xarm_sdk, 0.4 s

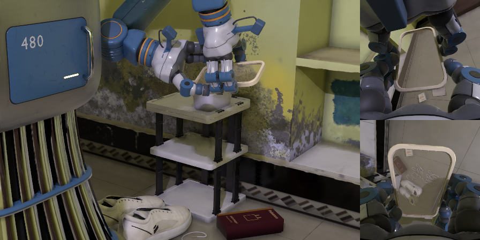R 356 319 586, 11 39 -92, 20 -91 -36, 77, tips 0 -50 116, 15 49 117, -16 49 117. L 305 309 578, 91 32 -25, 16 -85 -50, 71, tips 0 48 116, 15 -41 117, -15 -50 117. Camera 954 -709 844, -55 78 -29, 82 58 1
right.set_servo_cartesian([355.6, 319.5, 585.6, -158.5, -10.1, 8.3])
right.set_gripper_position(569)
right.move_thumb(0.0, -50.4, 115.7)
right.move_index(14.8, 49.1, 117.2)
right.move_middle(-15.7, 48.8, 117.3)
left.set_servo_cartesian([305.0, 309.1, 577.6, -116.7, -55.9, -48.2])
left.set_gripper_position(528)
left.move_thumb(0.0, 48.1, 115.8)
left.move_index(15.3, -41.0, 117.1)
left.move_middle(-15.5, -50.5, 117.3)

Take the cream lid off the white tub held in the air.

right.set_servo_cartesian([356.0, 318.9, 585.2, -158.5, -10.2, 8.3])
right.set_gripper_position(462)
right.move_thumb(0.0, -29.1, 112.6)
right.move_index(15.2, 31.3, 115.4)
right.move_middle(-15.3, 31.1, 115.4)
left.set_servo_cartesian([304.8, 309.7, 577.8, -116.9, -56.0, -48.0])
left.set_gripper_position(383)
left.move_thumb(0.0, 36.7, 114.7)
left.move_index(15.3, -37.0, 116.5)
left.move_middle(-14.8, -36.3, 116.3)
